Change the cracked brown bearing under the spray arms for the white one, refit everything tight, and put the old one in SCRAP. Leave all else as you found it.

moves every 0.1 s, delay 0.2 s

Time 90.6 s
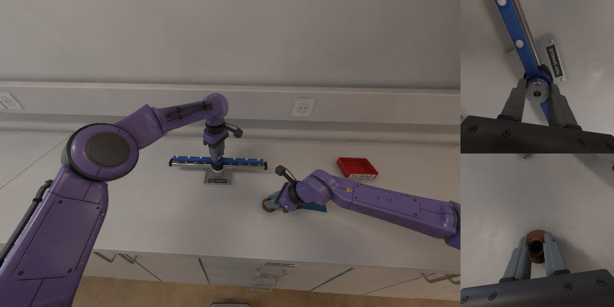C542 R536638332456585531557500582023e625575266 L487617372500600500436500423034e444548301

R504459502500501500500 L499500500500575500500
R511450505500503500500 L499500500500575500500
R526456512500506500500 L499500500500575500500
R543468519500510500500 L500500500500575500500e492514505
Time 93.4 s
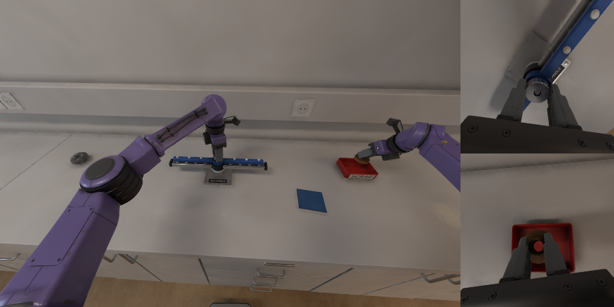C542 R643621378495585553600500509023e624573268 L487617372500600500533500406035e434573307

hold
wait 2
R498500500
R498500501
hold
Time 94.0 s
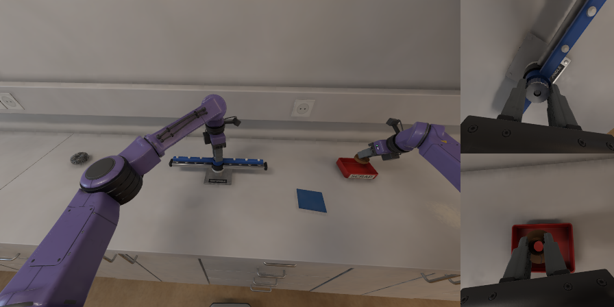C542 R643621378495585553600500509023e623573268 L487617372500600500531500405034e434573307

hold
hold
R501510498 L500500500500502500536
R502522497
R502534497
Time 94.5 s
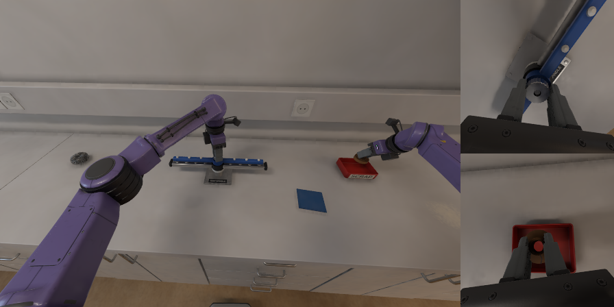C542 R643621379495585553600500509023e623573269 L486617372500600500531500405034e434573307

R502540498 L500498500500501500527
R501537498 L500488500e503499500
R501529499 L499476498e501492499
R500517499 L494462491
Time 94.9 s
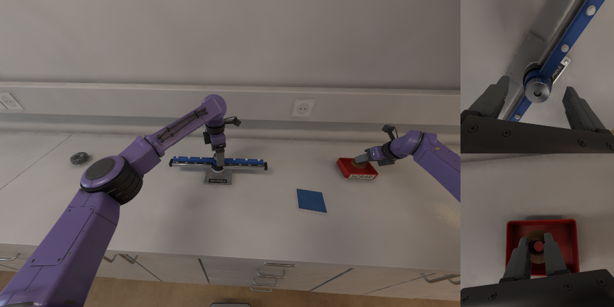C542 R644632378495585553600500509023e624577268 L487617372500600500529500404094e435573307

L488453482
R499502499 L479454469
L472462458
L472474458
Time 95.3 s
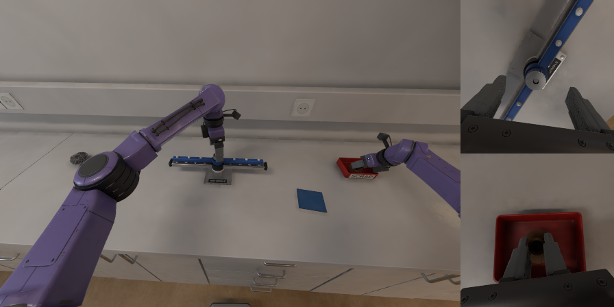C542 R644637378495585553600500509023e623578268 L485606369500600500529500404094e429567306

L477483464
L486491477e475496491
L493496488e490500497
hold
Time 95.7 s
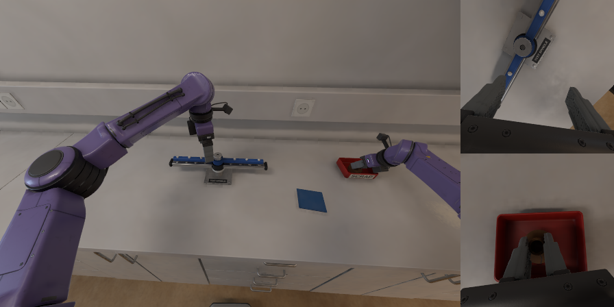C542 R644637378495585553600500509023e624578269 L478597358500600501529501404094e417563303

hold
hold
hold
hold
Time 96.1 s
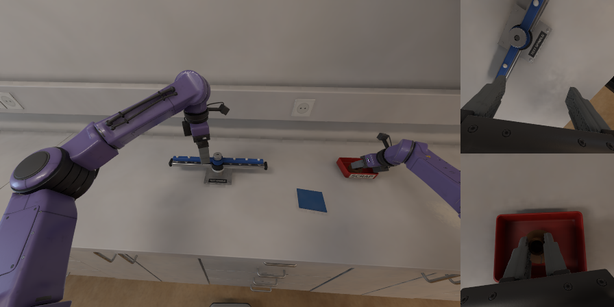C542 R644637377495585553600500509023e624578268 L476596355500600500529500404094e414563302

hold
L499500500
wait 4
R500500500500500500519
hold
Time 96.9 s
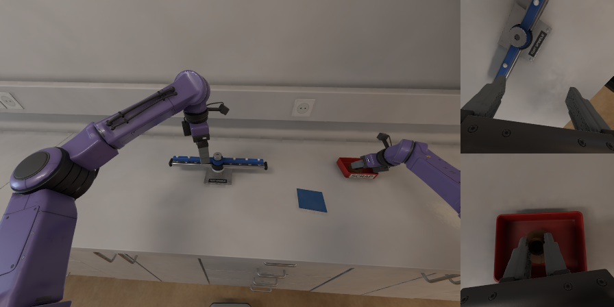C542 R644637378495585553600500509023e624578268 L475596355500600500529500404094e414563302

hold
hold
R500493500
R500482500
R500465500
